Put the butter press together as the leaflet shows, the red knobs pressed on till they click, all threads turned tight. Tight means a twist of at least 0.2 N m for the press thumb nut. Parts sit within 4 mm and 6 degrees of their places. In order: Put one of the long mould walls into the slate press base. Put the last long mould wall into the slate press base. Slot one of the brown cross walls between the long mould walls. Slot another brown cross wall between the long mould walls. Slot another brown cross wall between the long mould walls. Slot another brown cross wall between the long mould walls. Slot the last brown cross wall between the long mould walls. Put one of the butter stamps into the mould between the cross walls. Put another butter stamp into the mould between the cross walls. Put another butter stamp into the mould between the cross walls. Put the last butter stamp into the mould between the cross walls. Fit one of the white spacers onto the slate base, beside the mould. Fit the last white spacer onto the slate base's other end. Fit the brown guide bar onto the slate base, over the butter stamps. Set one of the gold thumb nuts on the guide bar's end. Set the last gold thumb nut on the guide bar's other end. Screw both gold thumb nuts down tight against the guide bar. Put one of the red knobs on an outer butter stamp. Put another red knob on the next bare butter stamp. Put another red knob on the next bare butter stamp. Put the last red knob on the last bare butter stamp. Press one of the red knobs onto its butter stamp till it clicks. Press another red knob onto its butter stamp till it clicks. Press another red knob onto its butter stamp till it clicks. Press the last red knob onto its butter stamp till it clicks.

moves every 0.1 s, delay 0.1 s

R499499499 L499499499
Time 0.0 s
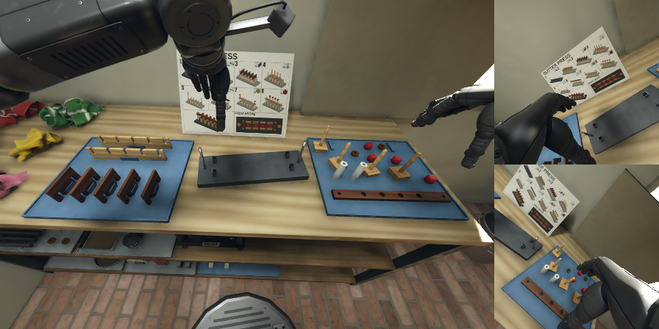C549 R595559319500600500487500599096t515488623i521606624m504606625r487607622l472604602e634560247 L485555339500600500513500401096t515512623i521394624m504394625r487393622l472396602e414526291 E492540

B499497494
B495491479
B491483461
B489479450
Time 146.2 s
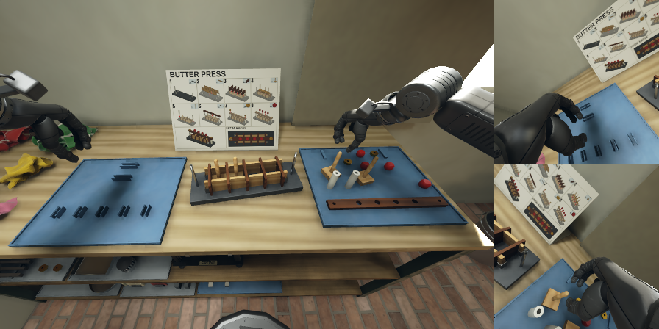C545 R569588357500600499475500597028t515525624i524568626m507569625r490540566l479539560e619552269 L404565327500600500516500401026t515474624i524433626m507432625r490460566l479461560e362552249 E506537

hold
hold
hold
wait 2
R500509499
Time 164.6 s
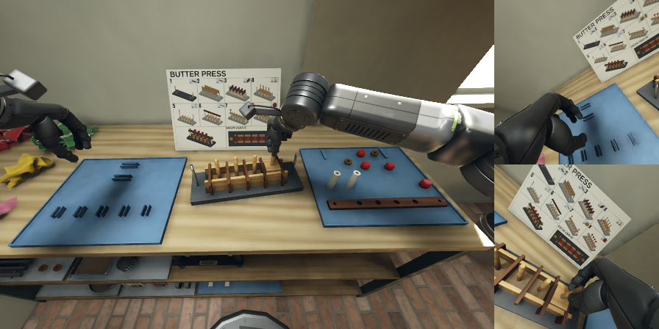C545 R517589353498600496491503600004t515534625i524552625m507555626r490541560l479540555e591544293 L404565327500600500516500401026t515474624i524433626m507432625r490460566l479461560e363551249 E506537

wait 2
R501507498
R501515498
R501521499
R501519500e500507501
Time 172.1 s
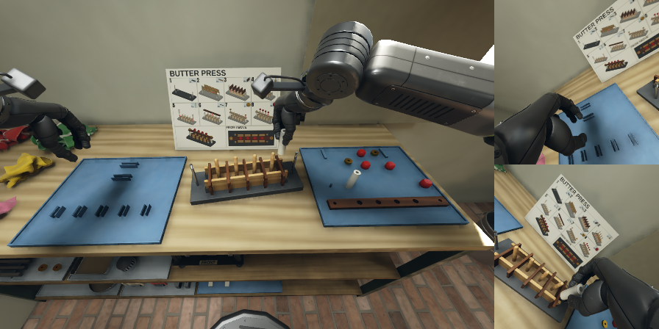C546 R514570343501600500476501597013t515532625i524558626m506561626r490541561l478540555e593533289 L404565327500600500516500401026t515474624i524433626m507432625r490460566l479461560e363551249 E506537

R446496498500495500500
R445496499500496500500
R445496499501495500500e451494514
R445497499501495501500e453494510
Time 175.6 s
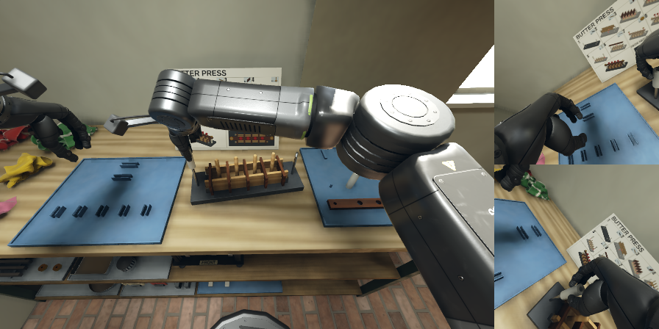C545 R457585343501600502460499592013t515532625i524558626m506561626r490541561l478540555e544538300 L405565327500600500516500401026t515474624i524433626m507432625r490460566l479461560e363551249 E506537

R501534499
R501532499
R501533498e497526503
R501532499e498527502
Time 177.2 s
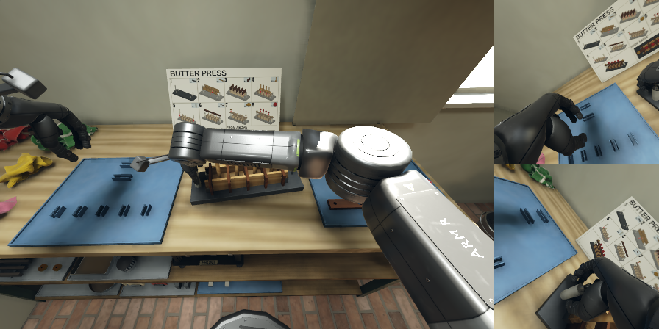C545 R457605343501600501460499592036t514522625i524572626m506573626r490540565l479539558e544553302 L405565327500600500516500401026t515474624i524433626m507432625r490460566l479461560e363551249 E506537

Rr500500502
R501491499i499500500l500500501
R501476499
R505462499
R515455499
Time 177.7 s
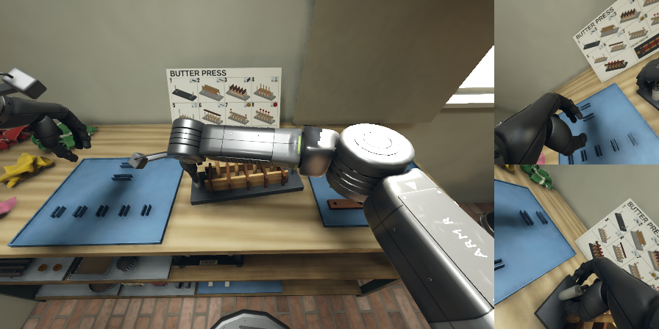C546 R457601343501600501460499592036t514521625i524572626m506573626r490540566l479539559e544551301 L405565327500600500516500401026t515474624i524433626m507432625r490460566l479461560e363551249 E506537

R528458499
R541468500e535482500
R549479500500501500500e543487498
R554486499499504500500e545492496
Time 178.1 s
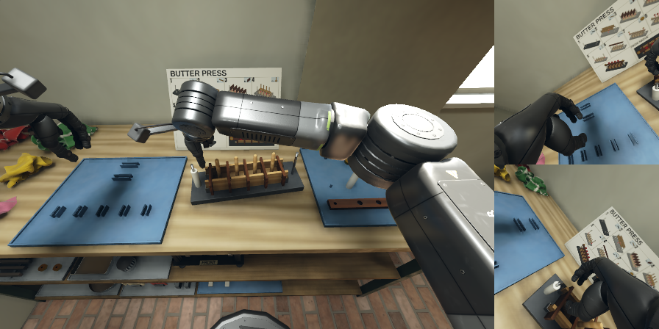C546 R469585343501600502460499592036t514521625i523572626m506573626r490540566l479539560e559542301 L405565327500600500516500401026t515474624i524433626m507432625r490460566l479461560e363551249 E506537

R554491499499505500500e544498494
R555495499499505500500e546500491
R555497499500504500500e547501488
R555498499500503500500
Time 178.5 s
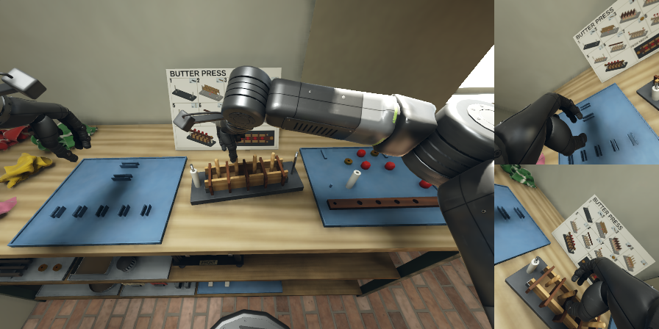C545 R491582343501600501466499594036t514521625i523572626m506573626r490540566l479539560e579542298 L405565327500600500516500401026t515474624i524433626m507432625r490460566l479461560e363552249 E506537

R555499499499503500500
R554499499499503500500
R555499499e541503478
R555499499500502500500e540502475
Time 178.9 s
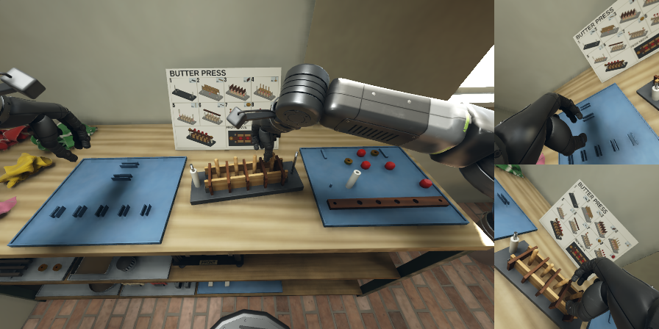C546 R510582343501600501470499595036t514521625i523572626m506573626r490540566l479539560e592544292 L404565327500600500516500401026t515474624i524433626m507432625r490460566l479461560e363551249 E506537

R555499500500503500500
R555499500499503500500
R555499499499503500500
R555499499500503500500
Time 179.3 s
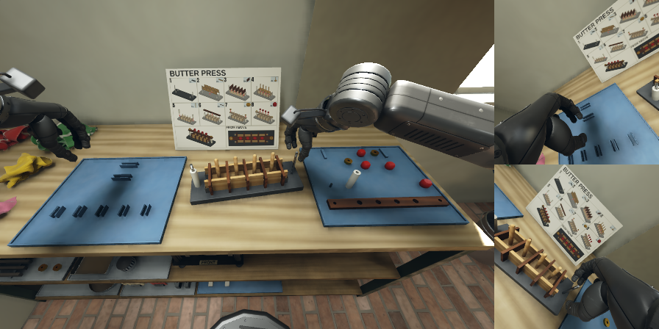C546 R533582343500600501473499596036t514521625i523572626m506573626r490540566l479539560e608546281 L404565327500600500516500401026t515474624i524433626m507432625r490460566l479461560e362551249 E506537

R556500499500503500500e527502469
R555501499500504500500
R555502499500504500500
R554505499499504500500
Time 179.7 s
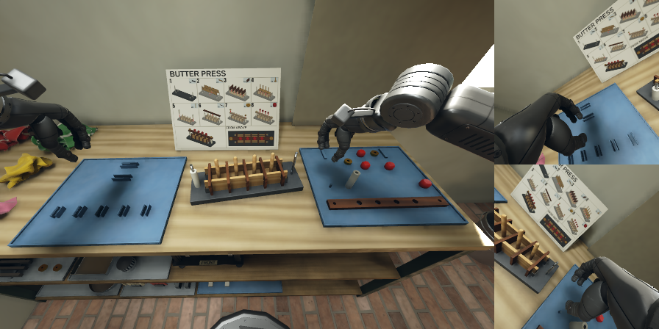C545 R555582343500600501478499598036t514521625i523572626m506573626r490540566l479539560e620548268 L404565327500600500516500401026t515474624i524433626m507432625r490460566l479461560e362552249 E506537

R551510500
R545520500
R532528499
R517533499
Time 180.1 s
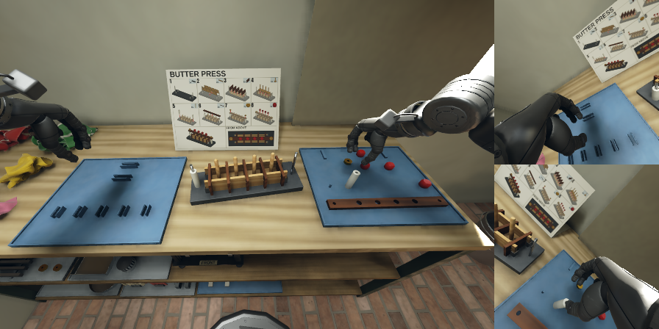C545 R577589343500600500481500598036t514521625i523572626m506573626r490540566l479539560e628553255 L404565327500600500516500401026t515474624i524433626m507432625r490460566l479461560e362552249 E506537

R505529499
R500517499e501502498
R499506499
hold
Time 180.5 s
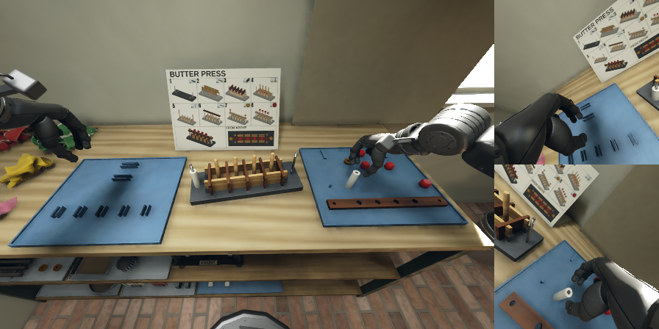C545 R580598343500600500481500598036t514521625i523572626m506573626r490540566l479539560e628555254 L404565327500600500516500401026t515474624i524433626m507432625r490460566l479461560e362552249 E506537

hold
hold
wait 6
R500507500
R500514500
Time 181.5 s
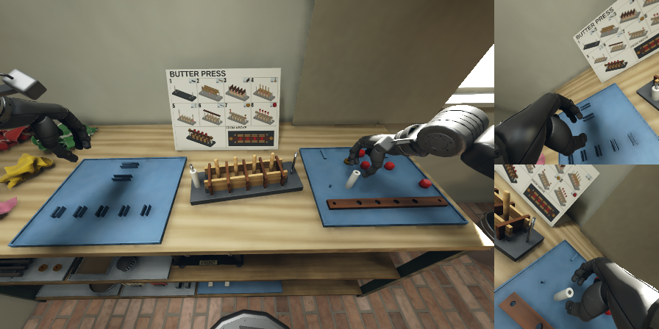C545 R580599343500600500481500598036t514521625i523572626m506573626r490540566l479539560e628555254 L404565327500600500516500401026t515474624i524433626m507432625r490460566l479461560e362552249 E506537

R500518499501501501500
R500517499t501504500i500496500m500496500
R500516499t501507500i500494500m500494500
R500512499i500493500
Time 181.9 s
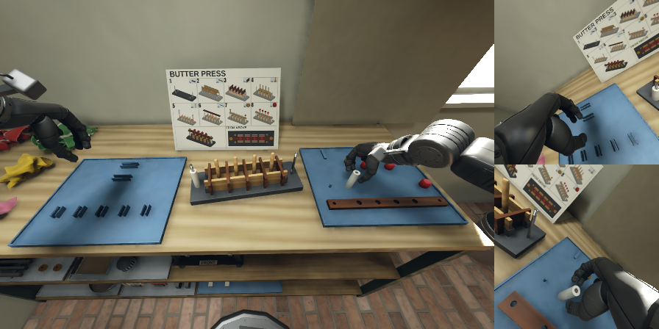C545 R579607344499600500482499598030t515524625i523569626m506570626r490540566l479539560e628558254 L404565327500600500516500401026t515474624i524433626m507432625r490460566l479461560e362552249 E506537

R500506499t500506500i500493500m500494500
Rt500505500i500493500m500494500
Rt500505500i500493500m500494500
Rt500506499i500493499m500494499
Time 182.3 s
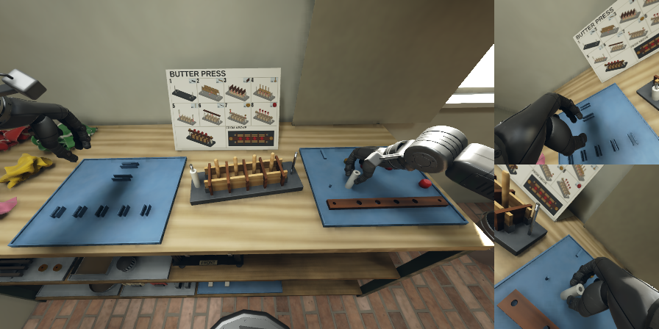C545 R579609343499600501482499598017t515530625i523561626m506563626r490540566l479539560e628558254 L404565327500600500516500401026t515474624i524433626m507432625r490460566l479461560e362552249 E506537

Rt500501499i500493499m500494499
Rt500504499i500497499m500498499
Rt500507498r500500497l500500498
Rm500499499
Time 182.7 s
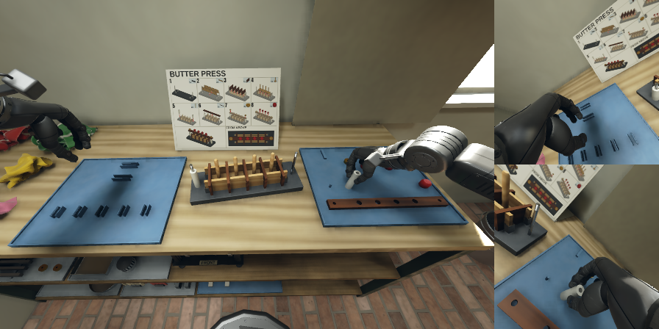C545 R579609343499600501482499598013t515531625i524557626m506561626r490540566l479539559e628558254 L404565327500600500516500401026t515474624i524433626m507432625r490460566l479461560e362552249 E506537

Rr500500497l501500497
Rt501505499r500500497
hold
R500494499r500501498l500501499
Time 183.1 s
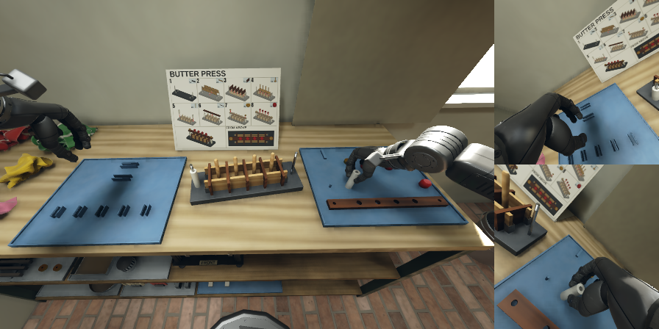C545 R579609343499600501482499598013t515532624i524558626m506561626r490540562l479539556e628558254 L404565327500600500516500401026t515474624i524433626m507432625r490460566l479461560e362552249 E506537

R500485499
R499472500
R497459500
R490452502
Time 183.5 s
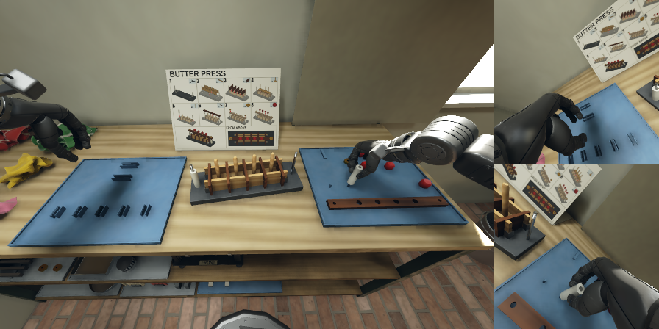C545 R579601344499600501482499598013t516532624i524558626m506561626r490541561l479540555e628557254 L404565327500600500516500401026t515474624i524433626m507432625r490460566l479461560e362552249 E506537

R482453504e492481516
R473458506
R466465508
R460472509500501500500
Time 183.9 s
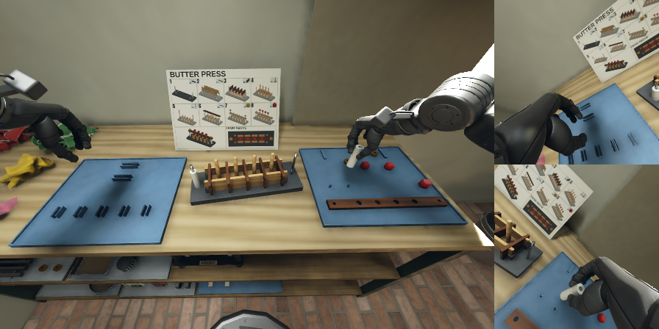C545 R569582346499600501482499598013t516532624i524558626m506561626r490541561l479540555e624549263 L404565327500600500516500401026t515474624i524433626m507432625r490460566l479461560e362552249 E506537

R456479510500502500500
R454483511500502500500
R453487511500502500500e471487532
R452489511e468486531
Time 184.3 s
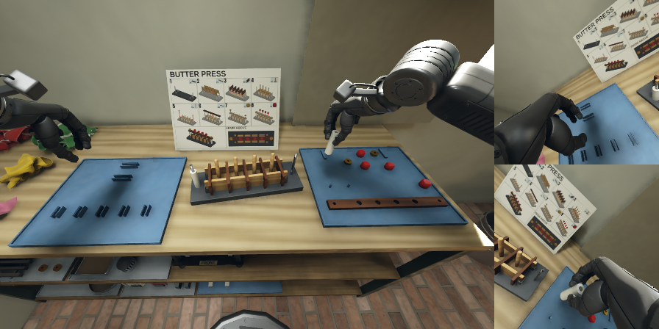C545 R553575350500600500484500599013t516532624i524558626m506561626r490541561l479540555e616546273 L404565327500600500516500401026t515474624i524433626m507432625r490460566l479461560e362552249 E506537

R451492511501502500500
R460500508
R478515504
R494520501
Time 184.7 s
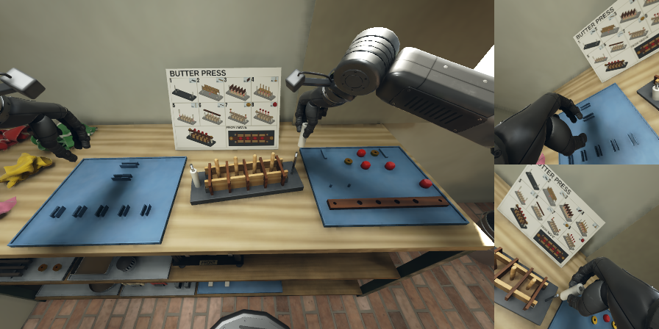C546 R535575355500600501487499599013t516532624i524558626m506561626r490541561l479540555e603542285 L404565327500600500516500401026t515474624i524433626m507432625r490460566l479461560e363551248 E506537

R500513499
R501504499
hold
hold
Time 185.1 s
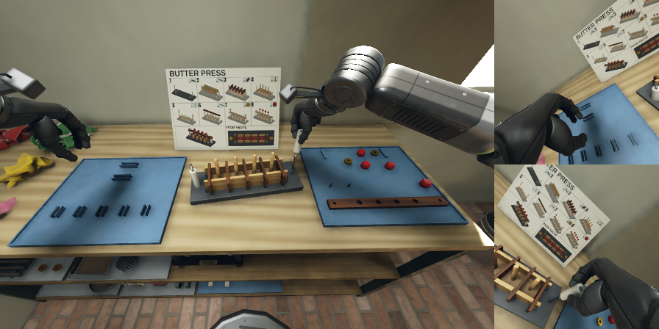C546 R534579355500600501486499599013t516532624i524558626m506561626r490541561l479540555e603544285 L404565327500600500516500401026t515474624i524433626m507432625r490460566l479461560e362551248 E506537

hold
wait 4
R501499498
hold
hold
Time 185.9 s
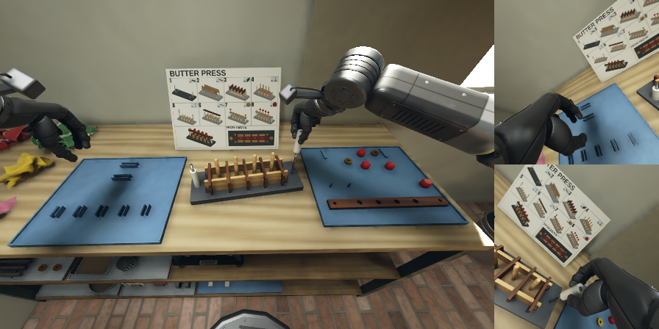C546 R534579355500600501486499599013t516532624i524558626m506561626r490541561l479540555e603544285 L404565327500600500516500401026t515474624i524433626m507432625r490460566l479461560e363551248 E506537

hold
hold
hold
R501498499
hold
hold
R501499499
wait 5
R501500499501500500500
R501502498502500499500
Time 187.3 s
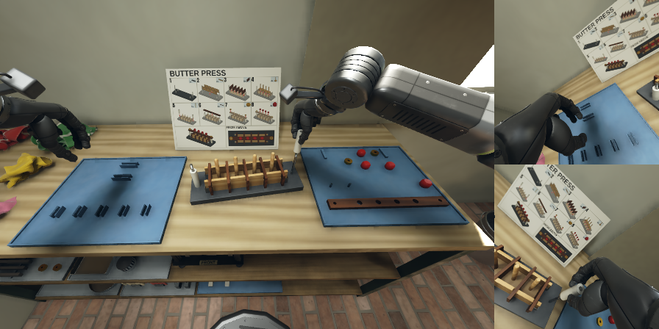C546 R534579355500600501486499599013t516532624i524558626m506561626r490541561l479540555e603544285 L404565327500600500516500401026t515474624i524433626m507432625r490460566l479461560e363551248 E506537

R501504498
R502504499
R502505499
R501505499
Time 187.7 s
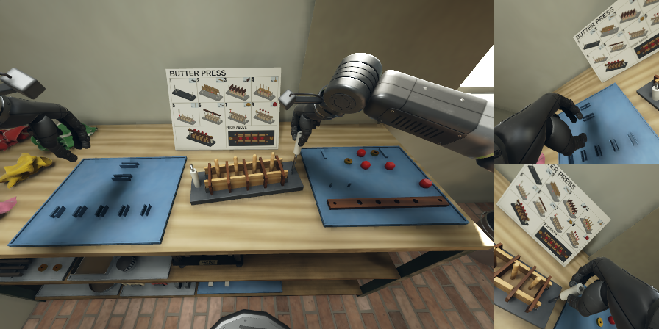C546 R534581354501600503486497599013t516532624i524558626m506561626r490541561l479540555e603545285 L404565327500600500516500401026t515474624i524433626m507432625r490460566l479461560e363551249 E506537

R501504499
R501503499
hold
hold
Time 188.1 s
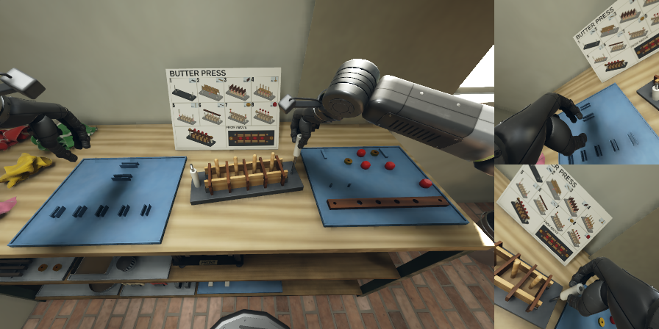C546 R534583354501600503486498599013t516532624i524558626m506561626r490541561l479540555e603546285 L404565327500600500516500401026t515474624i524433626m507432625r490460566l479461560e363551248 E506537

hold
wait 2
R500512499
R500526499e501509500
R501534499
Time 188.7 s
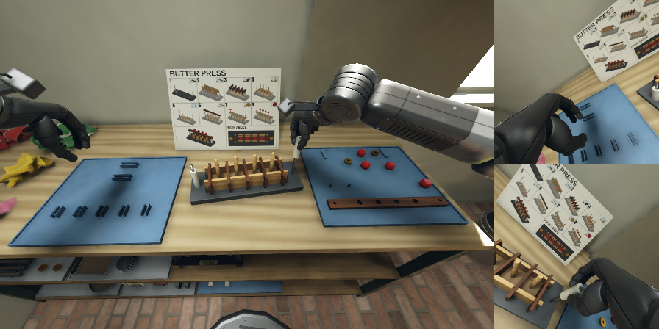C545 R534588355501600503486498599013t516532624i524558626m506561626r490541561l479540555e604548285 L404565327500600500516500401026t515474624i524433626m507432625r490460566l479461560e363551249 E506537

R502533499
R501533498
R500531498
R501521499
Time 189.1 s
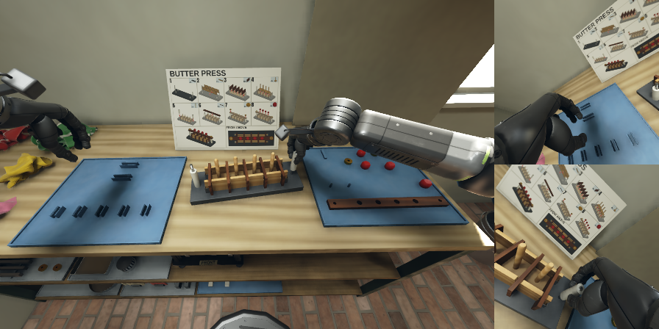C545 R534602354501600503486498599013t516532624i524558626m506561626r490541561l479540555e604555285 L404565327500600500516500401026t515474624i524433626m507432625r490460566l479461560e362551249 E506537

R501510499t500503499
R501502499t500501500i500499500m500499500
R500501499t500499500i500501500m500501500
Rt500499500i500502500m500502500
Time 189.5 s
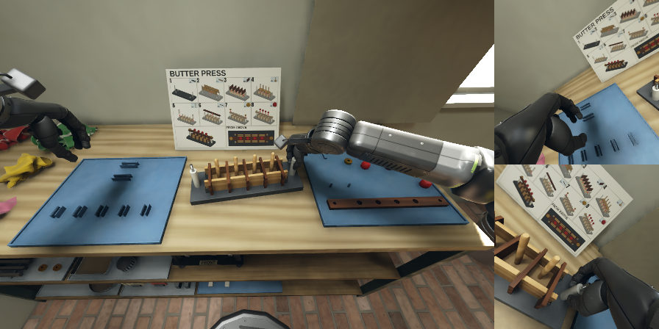C545 R534605355501600503486497599014t515531625i524558626m506562626r490541561l479540555e604557285 L404565327500600500516500401026t515474624i524433626m507432625r490460566l479461560e362551249 E506537

Rt500498500i500502500m500502500
Rt500498500i500503500m500503500
Rt500495500i500507500m500505500r500500501l500500501
Rt500491500i500512500m500509500r500500502l500500502
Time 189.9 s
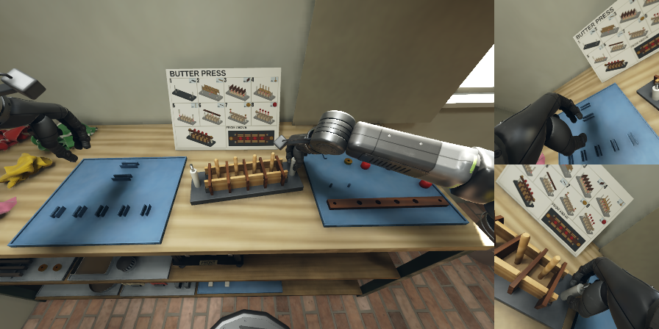C545 R534605355501600503486497599019t515529625i524561626m506564626r490541561l479540556e604557285 L404565327500600500516500401026t515474624i524433626m507432625r490460566l479461560e362551248 E506537

Rt500493500
Rr500500502l500500502
Rr500500502
R501498499
R501487499r500500502l500499501
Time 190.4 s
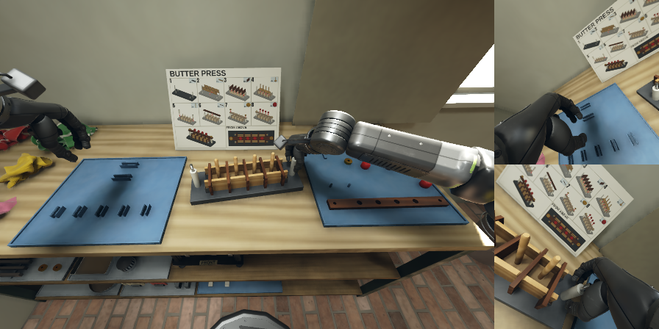C545 R534605355501600503486497599036t515522625i524572626m506573626r490541564l478540558e604557285 L404565327500600500516500401026t515474624i524433626m507432625r490460566l479461560e363551249 E506537

R502471499m500499500r500499501
R510461498t500495500i499505500m500505500r500499501e506479495
R523461496t500494500i499506500l501500501
R538470494500501500500
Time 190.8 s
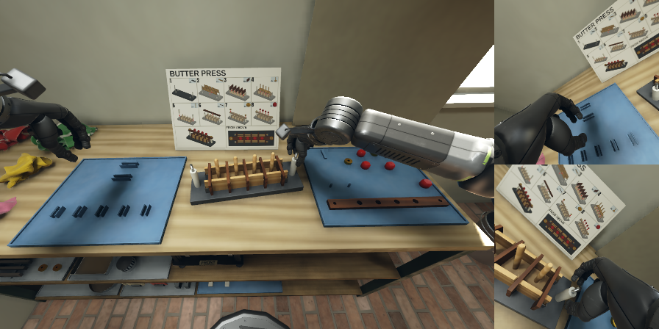C545 R535596354500600503486497599038t515521625i524573626m506573626r490540565l478539559e605552284 L404565327500600500516500401026t515474624i524433626m507432625r490460566l479461560e363551248 E506537

R548483493499503501500
R553493493499503501500
R554497491499503500500e527500469
R552499487e526501467
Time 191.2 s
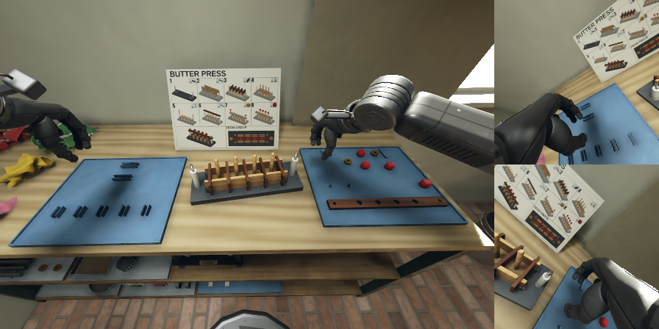C545 R553588352500600502489498599047t515516625i523578626m506578626r490540566l479539560e615550274 L404565327500600500516500401026t515474624i524433626m507432625r490460566l479461560e362552249 E506537

R551499483499502500500e525501464
R550501479499503500500
R549501476499503500500
R546502472499503500500
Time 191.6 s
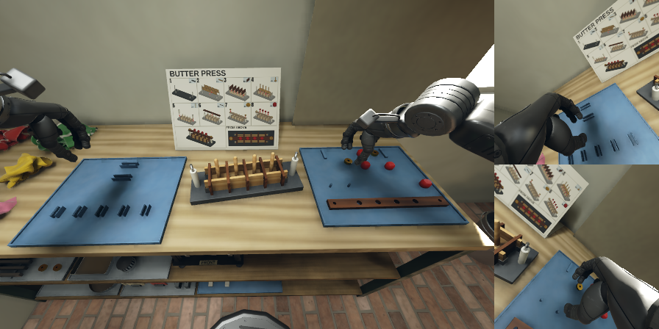C545 R574588346500600501493499600047t515516625i523578626m506578626r490540566l479539560e625550260 L404565327500600500516500401026t515474624i524433626m507432625r490460566l479461560e362551249 E506537

R545502469
R543507468500503500500
R540513469499503500500
R531526475
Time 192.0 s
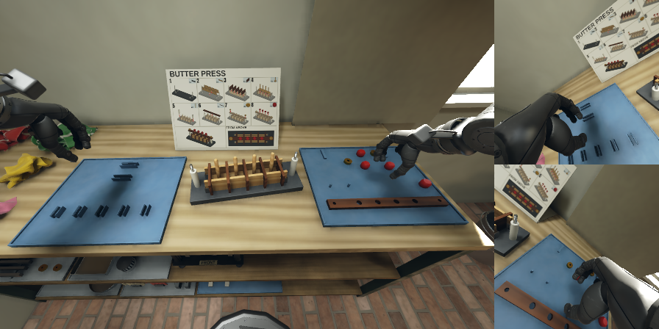C545 R592590334500600501496499600047t515516625i523578626m506578626r490540566l479539560e633552242 L404565327500600500516500401026t515474624i524433626m507432625r490460566l479461560e362552249 E506537

R519539485
R508544493
R502539498
R500527499
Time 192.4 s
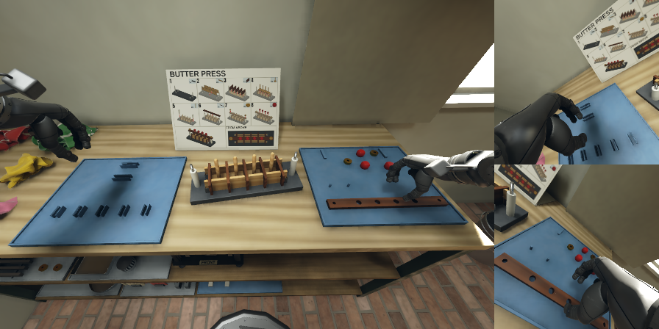C545 R601604327500600500498500600047t515516625i523578626m506578626r490540566l479539560e635555231 L404565327500600500516500401026t515474624i524433626m507432625r490460566l479461560e362552249 E506537

R500513500
R500503500
hold
hold
